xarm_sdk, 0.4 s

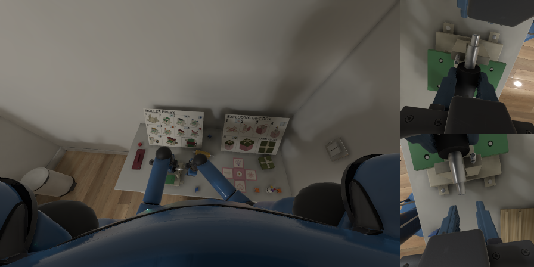R 356 56 90, 5 34 -94, 99 -15 0, 30. L 371 156 125, 0 -1 -100, -99 15 0, 35. Base. Camera 99 -4 957, 53 -3 -85, -6 -100 0
right.set_servo_cartesian([356.2, 56.3, 89.8, -180.0, -19.8, 81.5])
right.set_gripper_position(272)
left.set_servo_cartesian([371.5, 155.7, 125.4, 180.0, -0.3, -98.5])
left.set_gripper_position(319)
base.move(0.0, 0.0, 0.0)

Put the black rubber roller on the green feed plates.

right.set_servo_cartesian([356.2, 56.2, 89.8, -180.0, -19.8, 81.5])
left.set_servo_cartesian([372.2, 156.0, 117.0, 180.1, -2.1, -98.5])
left.set_gripper_position(0)
base.move(0.2, -0.1, 0.0)
